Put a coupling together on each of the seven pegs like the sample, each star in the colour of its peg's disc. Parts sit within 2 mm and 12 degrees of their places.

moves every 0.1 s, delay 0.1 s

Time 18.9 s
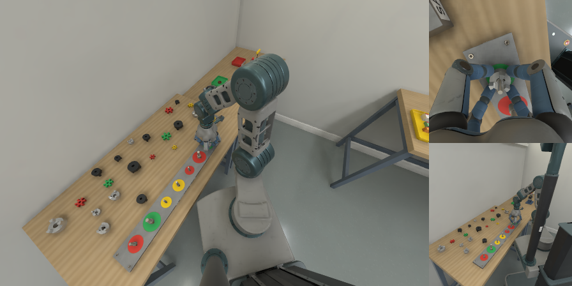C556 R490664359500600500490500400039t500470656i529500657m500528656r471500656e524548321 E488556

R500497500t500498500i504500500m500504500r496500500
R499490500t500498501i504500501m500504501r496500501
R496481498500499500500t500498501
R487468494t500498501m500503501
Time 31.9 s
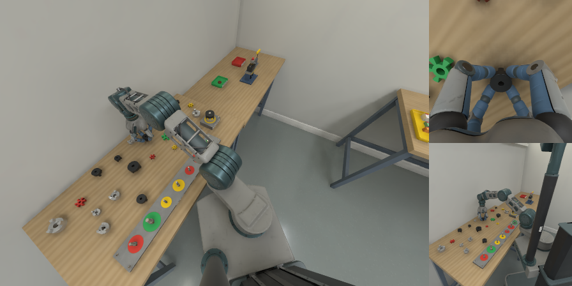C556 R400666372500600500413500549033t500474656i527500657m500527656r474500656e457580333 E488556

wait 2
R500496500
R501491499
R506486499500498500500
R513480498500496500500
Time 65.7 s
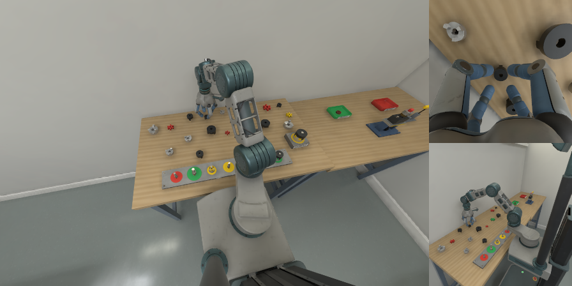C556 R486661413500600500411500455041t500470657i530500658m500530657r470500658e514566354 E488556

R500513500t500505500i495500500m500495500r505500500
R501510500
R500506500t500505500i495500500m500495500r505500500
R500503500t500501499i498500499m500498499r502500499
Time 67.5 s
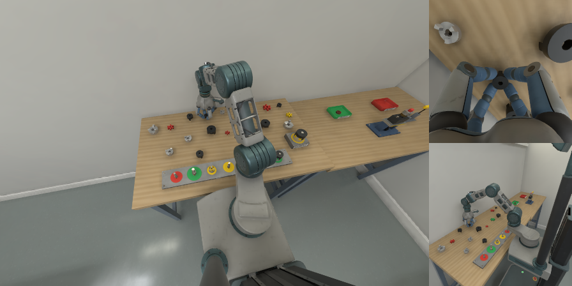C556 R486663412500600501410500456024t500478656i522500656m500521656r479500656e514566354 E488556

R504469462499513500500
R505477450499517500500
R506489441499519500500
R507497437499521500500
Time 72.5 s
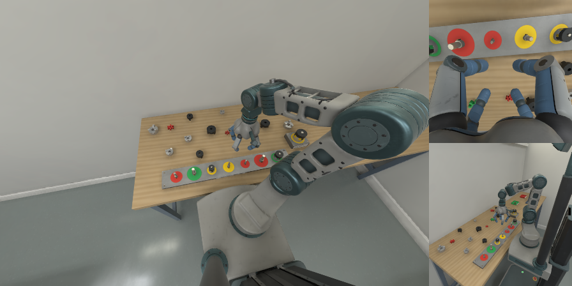C556 R535641347499600499422500563066t500457657i543500658m500543657r458500657e568546290 E488556

R555501534501504499500
R555501535501504499500
R555500535501504499500
R554501535501505499500
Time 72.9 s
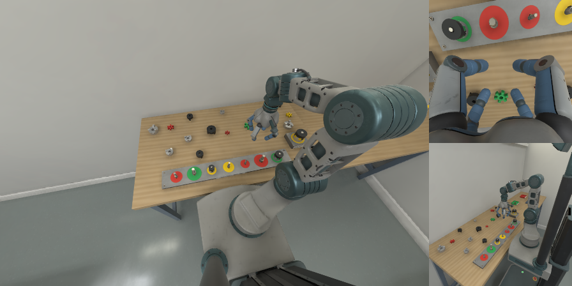C556 R558641362499600500426500567066t500457657i543500658m500543657r458500657e567546295 E488556

R554501535501505499500e512508530
R554501536500504499500
R555501535501504499500
R554502536501505499500
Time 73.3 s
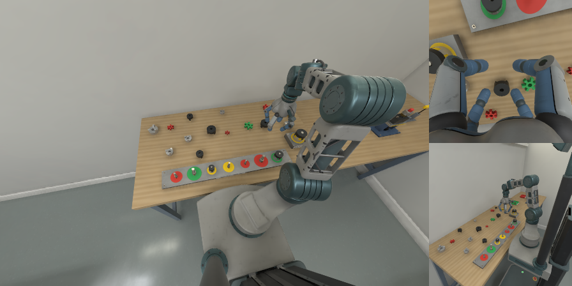C556 R581641376500600499430500572066t500457657i543500658m500543657r458500657e571549308 E488556

R554506535501505500500
R553513534501504500500
R546523530501503499500
R537529526501503499500
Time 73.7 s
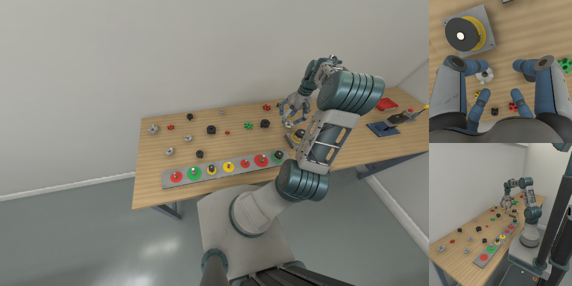C556 R603644390499600500435500576066t500457657i543500658m500543657r458500657e580557324 E488556

R526526518
R516519512501501499500
R507510506
hold
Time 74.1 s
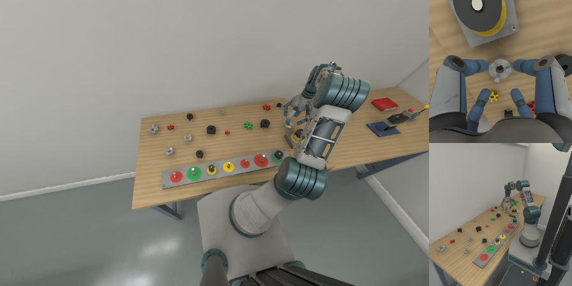C556 R613654397499600500437500578066t500457657i543500658m500543657r458500657e586565334 E488556

hold
hold
R500507500500501500500
R500515500
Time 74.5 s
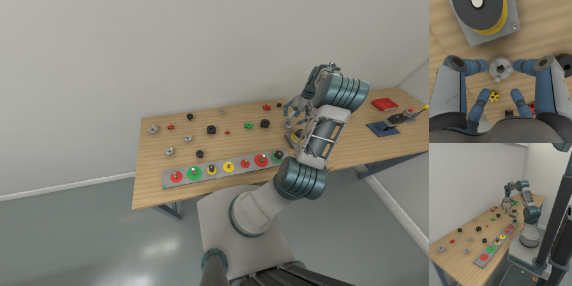C556 R614654397500600500437500578066t500457657i543500658m500543657r458500657e587566334 E488556

R500520500
R499521499
R499518499
R500515500t500505500i495500500m500495500r505500500
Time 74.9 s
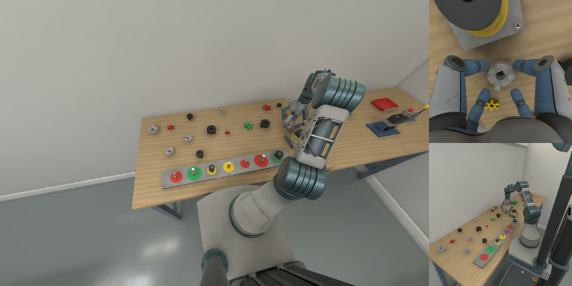C556 R614663397500600500438500578066t500457657i543500658m500543657r458500657e587568336 E488556

R500511500
R500507500t500505500i495500500m500495500r505500500
Rt500501500i498500500m500499500r501500500
Rt500505499i492500498m500492498r508500498
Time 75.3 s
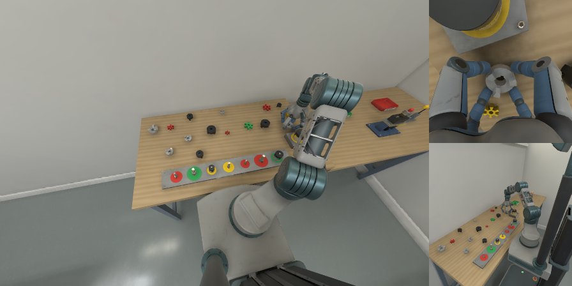C556 R614667397500600500438500578056t500463657i538500657m500538657r462500657e588570338 E488556

R500500500t500504500i496500500m500496500r504500500
Rt500504499i494500498m500494498r506500498
Rt500509497i486500495m500487495r514500495
Rt500515494i477500491m500478491r523500491
Ri477500491r522500491
Ri478500491
hold
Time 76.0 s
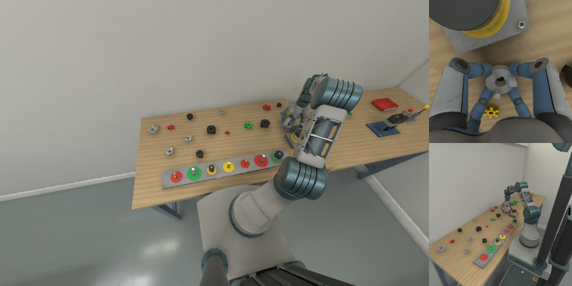C556 R614667397500600500438500578047t500467656i533500656m500533656r467500656e588570338 E488556

hold
R500496500
R500491500
R499485499e499496493
R497479496e497491490
R491468489500498500500e493483482
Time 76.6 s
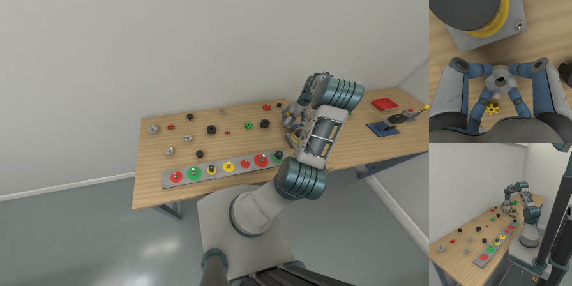C556 R613664397500600500438500578047t500467656i533500656m500533656r467500656e588569336 E488556

R484460482500495500500
R475466472500491500500
R468479463499489500500
R463491457499488500500
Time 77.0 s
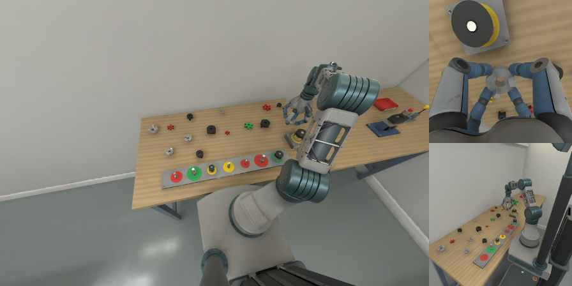C556 R607650389500600501432499574047t500467656i533500656m500533656r467500656e583559326 E488556

R461497454499488500500
R460500453499487501500
R459500454499487501500
R459500454500486501500
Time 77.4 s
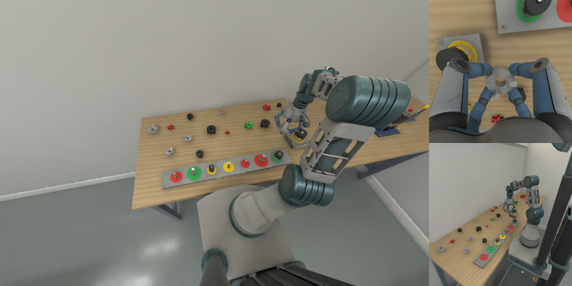C556 R591647371501600500420500561047t500467656i533500656m500533656r467500656e576550307 E488556

R459500453500486500500
R460500453499487500500
R461500455499488501500
R465500460499489501500
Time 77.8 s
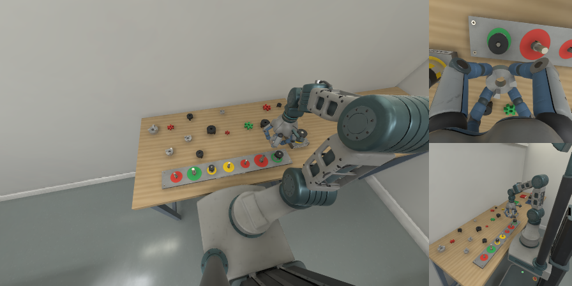C556 R574647351501600501410500544047t500467656i533500656m500533656r467500656e571546288 E488556

R471501466498490501500e507500474
R480504477498493501500e507499487
R488507486499496501500
R493505494
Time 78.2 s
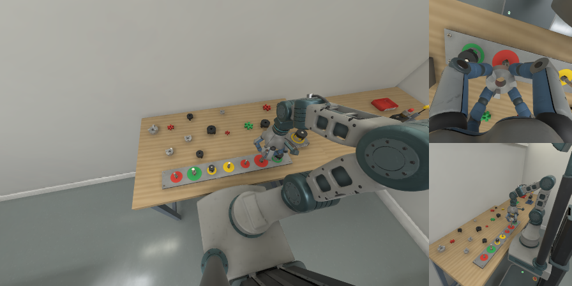C556 R562648337501600501405500531047t500467656i533500656m500533656r467500656e574546276 E488556

hold
hold
hold
R500509500
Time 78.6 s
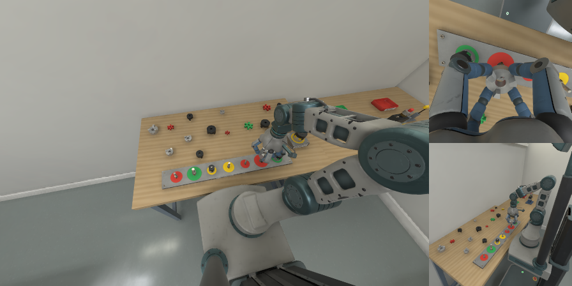C556 R560650335500600500405500530047t500467656i533500656m500533656r467500656e574546275 E488556

R500518500
R500521500
R500519500
R500514500e496502510
